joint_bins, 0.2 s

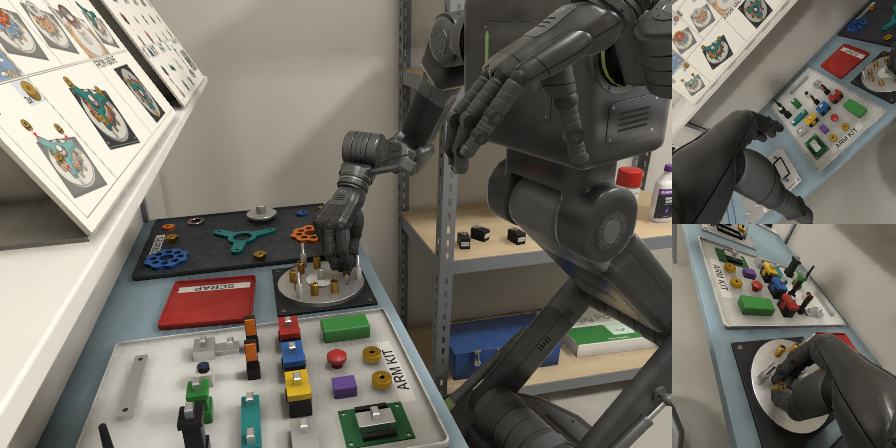R joints -1 38 -26 134 29 -64 14, 327 -120 767, 3 15 -99, 84 53 10, 5, tips 15 36 124, 24 55 126, 7 57 125, -10 43 56, -22 42 51. L joints 63 89 -27 144 96 -77 33, 301 263 1053, -1 0 -100, -91 41 1, 96, tips 15 12 123, 21 -106 124, 4 -106 125, -13 -107 122, -28 -104 102. Torso joints 260. Base. Camera 648 648 1185, -34 -86 -38, -92 38 -4

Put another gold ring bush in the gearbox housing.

129 128 128 129 128 127 128 9 128 121 130 128 130 129 128 132 130 128 128 128 128 128 128 128 128 128 128 128 128 128 255 128 128 128 128 128 128 128 128 128 128 128 128 128 128 128 128 128 128 128
